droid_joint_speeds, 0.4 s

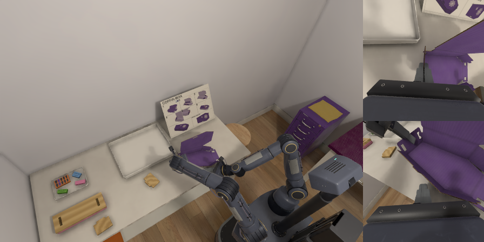R joints -33 40 15 106 71 -29 111, 493 153 49, 68 43 -59, 43 -89 -15, 0. L joints -8 38 -31 63 34 65 137, 645 257 86, 38 -43 -82, -32 -89 31, 1. Torso joints 291. Base. Camera 93 715 1319, 50 -41 -76, -61 -79 3

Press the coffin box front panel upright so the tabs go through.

[0.00, -0.02, -0.02, -0.03, 0.08, 0.02, -0.10, 1.00, 0.00, 0.00, 0.00, 0.00, 0.00, 0.00, 0.00, 1.00, 0.000, 0.000, 0.000, 0.000]
